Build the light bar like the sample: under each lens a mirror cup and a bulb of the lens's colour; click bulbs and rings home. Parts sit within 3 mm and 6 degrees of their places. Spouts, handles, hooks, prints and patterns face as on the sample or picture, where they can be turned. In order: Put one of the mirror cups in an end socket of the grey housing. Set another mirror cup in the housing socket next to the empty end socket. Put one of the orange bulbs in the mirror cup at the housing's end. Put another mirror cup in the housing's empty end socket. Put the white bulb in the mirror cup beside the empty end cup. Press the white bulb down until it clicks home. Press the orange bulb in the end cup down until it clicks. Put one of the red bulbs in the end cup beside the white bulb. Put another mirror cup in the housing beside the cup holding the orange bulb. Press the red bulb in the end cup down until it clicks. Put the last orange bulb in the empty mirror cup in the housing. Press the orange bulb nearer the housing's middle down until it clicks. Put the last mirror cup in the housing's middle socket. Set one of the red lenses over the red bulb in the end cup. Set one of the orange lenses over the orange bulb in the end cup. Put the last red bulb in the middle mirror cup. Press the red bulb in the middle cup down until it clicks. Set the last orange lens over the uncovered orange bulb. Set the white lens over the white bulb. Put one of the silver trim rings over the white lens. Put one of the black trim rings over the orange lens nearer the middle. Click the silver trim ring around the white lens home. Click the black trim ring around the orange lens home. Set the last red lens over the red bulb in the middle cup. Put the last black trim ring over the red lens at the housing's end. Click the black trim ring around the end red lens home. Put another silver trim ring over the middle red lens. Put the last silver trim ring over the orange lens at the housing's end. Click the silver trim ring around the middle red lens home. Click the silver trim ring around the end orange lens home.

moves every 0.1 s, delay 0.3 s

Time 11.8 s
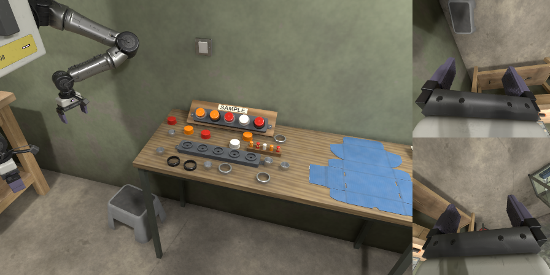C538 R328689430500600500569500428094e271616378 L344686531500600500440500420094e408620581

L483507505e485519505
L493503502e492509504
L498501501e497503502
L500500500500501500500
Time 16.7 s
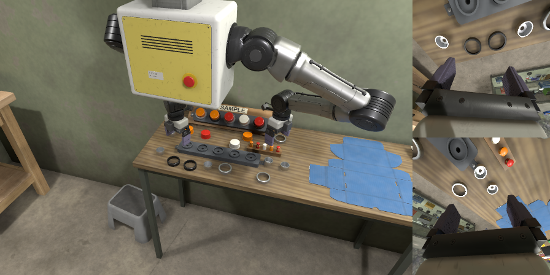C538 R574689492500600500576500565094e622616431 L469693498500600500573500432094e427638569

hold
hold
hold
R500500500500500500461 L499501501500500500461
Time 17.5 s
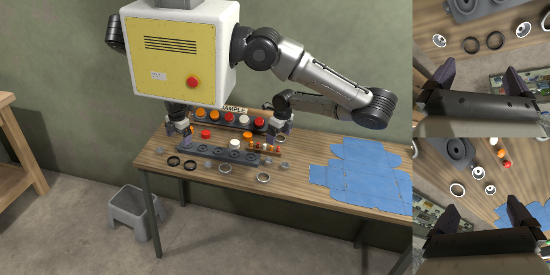C538 R575689493500600500575500566094e625616434 L469693498500600500575500433094e427638567

R494540503 L468534524500514500500e436495485
R494543504 L468534524500514500500e442492483
R495542504 L469534524500514500500e451491484
R495538503 L470532523500513500500e463490488
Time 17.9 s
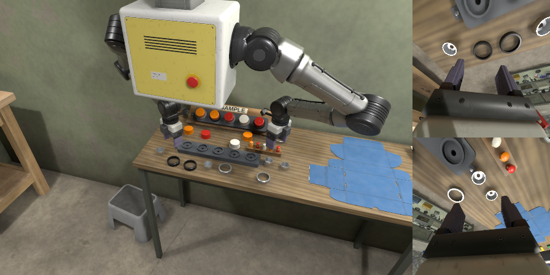C538 R574699494499600500575501566069e622622434 L460702504500600500565500424059e409638564

R496530502 L476526519500511500500e476491494
R498521502 L482518513500508500500e484494495
R500512502 L491511508e489498494
R500505501500500499500 L496506503500502500500e492500494
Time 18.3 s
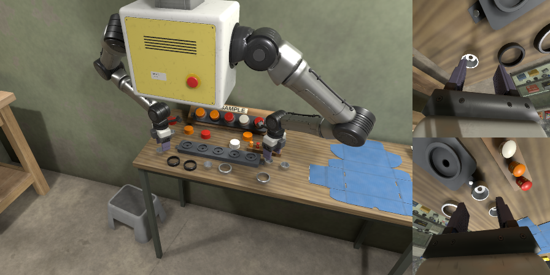C538 R572716495499600500575501566055e615633435 L447716514500600500550500413055e389634557

Le496501496
R500500500 L500500500
hold
hold
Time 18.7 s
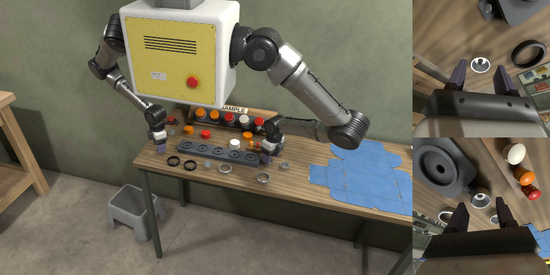C538 R571720496500600500575500566055e613636436 L444720516500600500544500410055e384633555

R499509500 L500509500
R499516500 L500516501
R499515499 L500515501
R500508500 L499508500
R500504500 L500504499
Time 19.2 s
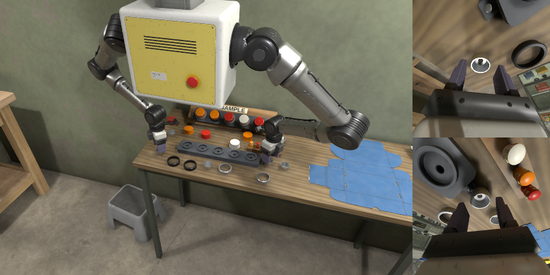C538 R571721496500600500575500566055e612637436 L444721517500600500544500410055e384633554

hold
R500500500
hold
R500499500500500500478 L500499500500500500478
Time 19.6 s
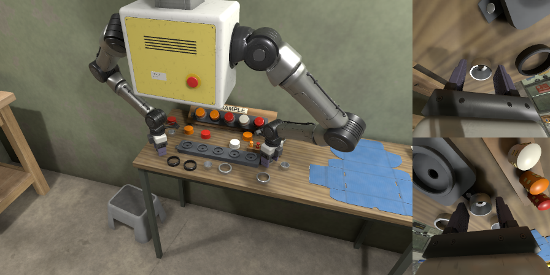C538 R571726496500600500575500566055e610639437 L443726517500600500544500410055e385635553

R500500500
hold
hold
hold
hold
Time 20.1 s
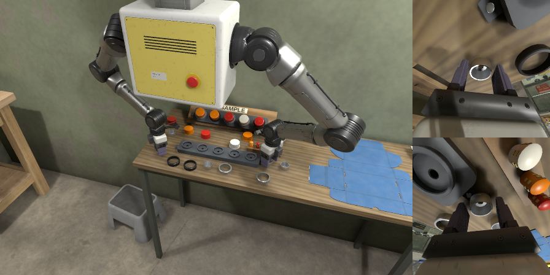C538 R571726496500600500575500566055e610639437 L443725517500600500544500410044e385635553

L500500501500500500492
hold
R500498500500500500493 L500499500
R500489500500500500504 L500493500
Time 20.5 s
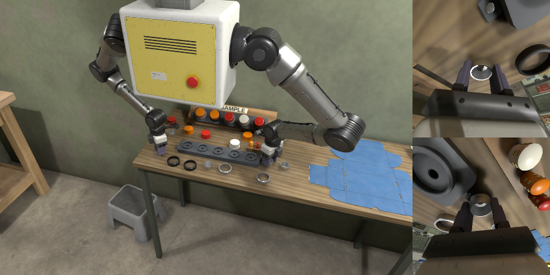C538 R571726496500600500575500566039e610639437 L443725517500600500544500410040e385635553

R498478501 L503485500500502500500
R488473504 L514482503500506500500e510495511
R475474507 L527482506500510500500e523499516
R460483511 L540486509500512500500e536503519
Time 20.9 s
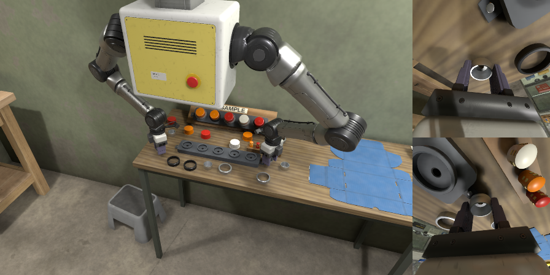C538 R571723496500600500575500566039e611639436 L443724517500600500544500410039e385635554

R449493514 L547490510500513500500e544505519
R443499516 L548493510500514500500e547504518
R445501516 L545494510500513500500e544502515
R453502513 L537495508500511499500e536500512
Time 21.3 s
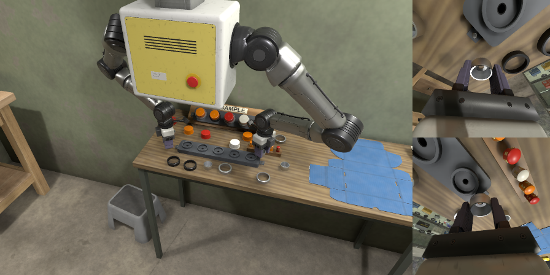C538 R559714499500600500575500566039e609641438 L456717519500600500531500405039e392634559

R464501510 L527496505500508499500
R479500506 L515498503
R489500503 L508499501500502500500
hold
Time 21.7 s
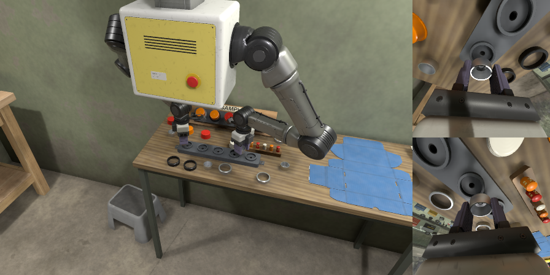C538 R538714504500600500575500566039e595655445 L473715523500600500514500401039e410635566

hold
hold
hold
R500500500497500497500
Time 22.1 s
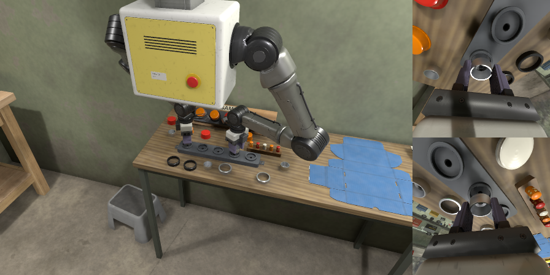C538 R533714505500600500575500566039e590658448 L476714524500600500511500401039e415635567

R499500501494500495500
R498500501493500494500
R499501501494500495500
L500500500
R500500500
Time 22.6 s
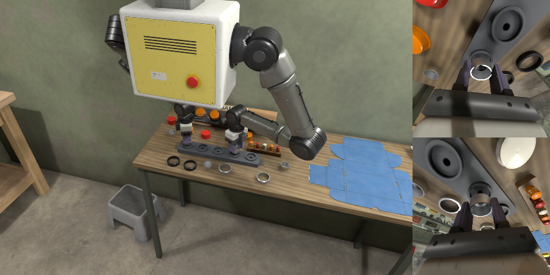C538 R533714506505600495575500566039e589660450 L476714524500600500511500401039e414635567

hold
hold
R500507500 L500505500
R500513500 L501510501
R500514500 L501512500
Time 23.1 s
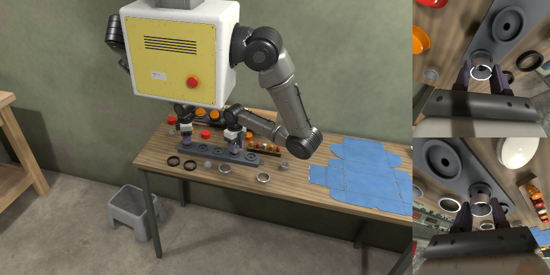C538 R533714506508599491575500566039e587661452 L476714524500600500511500401039e414635567

R500511500 L500510500
R500507500 L500508500
L500508500
hold
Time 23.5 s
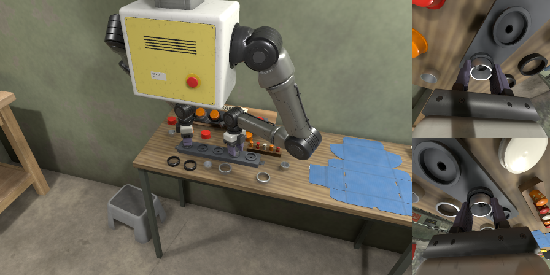C538 R533719506508599491575500566039e586661452 L476718524500600500511500401039e415637566

hold
R501500499499500500516 L500502500500500500510
L500502500500500500507
hold
R500500499500500499500
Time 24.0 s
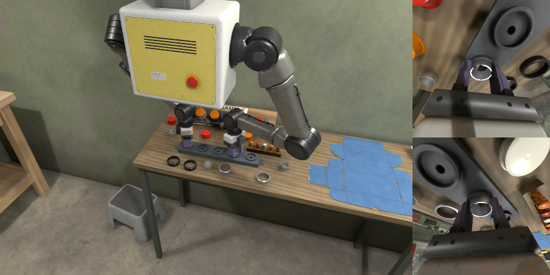C538 R533720506508599491575500566039e585662452 L476720524500600500511500401039e415638565

hold
R500500500
R500499500 L500498500
R500492500 L500489500
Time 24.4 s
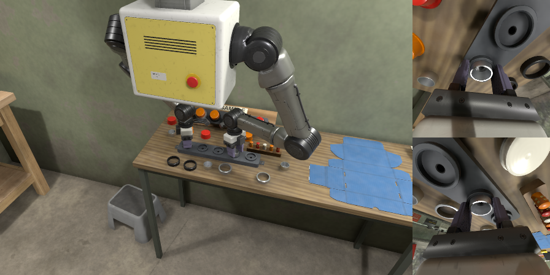C538 R533720506508599490575500566049e585662452 L476721524500600500511500401046e415638565

R501486500 L503480500
R508483498501500501500 L516477500500502500500e515492509
R518485495 L532481499500505500500
R532491490502500501500 L549489498500507500500
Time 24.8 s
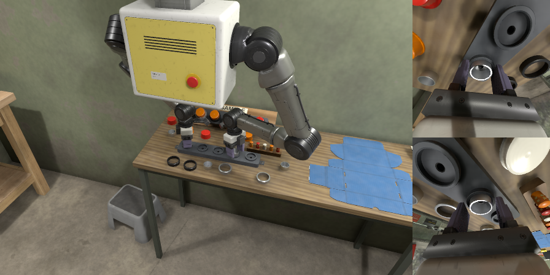C538 R533719505509599490575500566055e585662452 L476719524500600500511500401046e415637566

R541499487502500502500 L557497498500507500500
R545504485502500502500 L560501497500507500500e557503495
R545507485502500502500 L561502497500507500500
R545507485502500502500 L560502498500508500500
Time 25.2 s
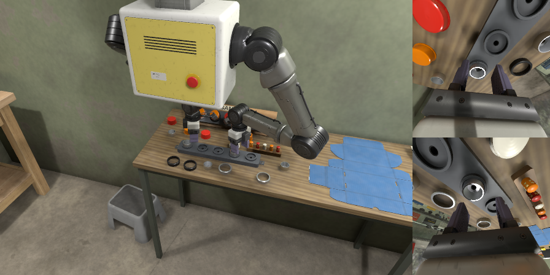C538 R540713504507599492575500566055e592657449 L487711524500600500505500400046e425636569

R546507485502500502500 L559502498500508500500
R545507485503500502500 L559501498500508500500
R545507486503500502500 L560501498501507499500e550496480
R543507486502500502500 L559502498501507499500e549495477
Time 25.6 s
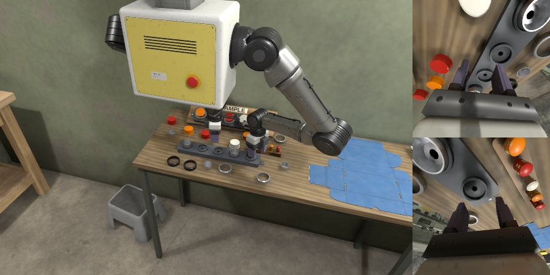C538 R558716498504600495575500566055e606645440 L512712524500600500495500400046e448637566

R539506488502500502500 L556502498500507500500e546496474
R530505490 L547501499500506500500e538497475
R522503492501500501500 L536500499500505499500e529497479
R512502496 L521501500
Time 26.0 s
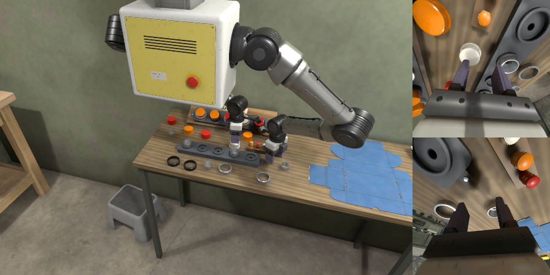C538 R575718493502600498575500566055e615632434 L534713523500600500485500401046e469636558

R505502499 L510501500
R501501500
hold
hold
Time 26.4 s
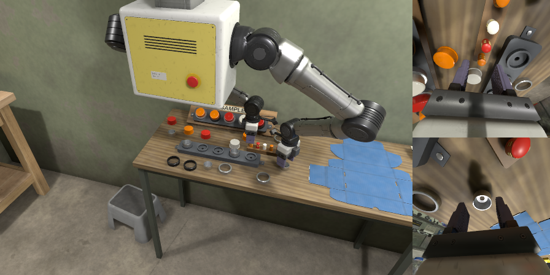C538 R587720489500600500575500566055e619625432 L552713523500600500477500403046e482635549

R500508500 L500509500500501500484
R500516500 L500516500
R499515500 L499515499
R500509500 L500508500
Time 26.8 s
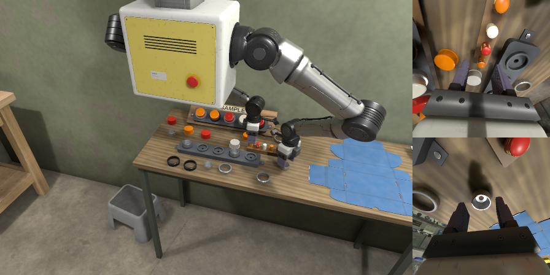C538 R587720489500600500575500566055e619625432 L553713523500600500477500403046e482635549

L501503501
R500501500
L500500499
hold
